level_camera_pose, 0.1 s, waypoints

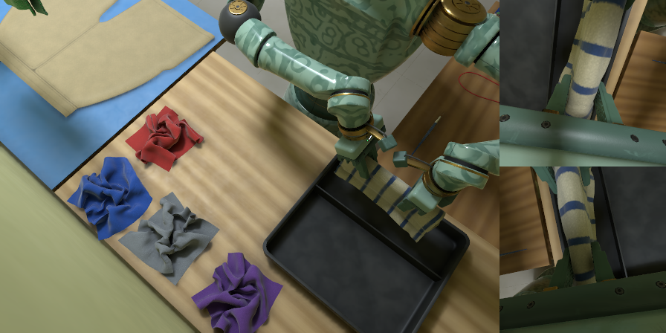R 278 796 356, 39 86 -32, -65 2 -76, 25. L 360 800 283, -6 100 6, 66 0 75, 34. Base. Camera 933, 1 91 41, 100 -1 0
R570699339539586468435502424025 L590700321494600506566500575034 B500500500

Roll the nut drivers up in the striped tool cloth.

R572700339540586467435501424022 L592701319495600506565499576031
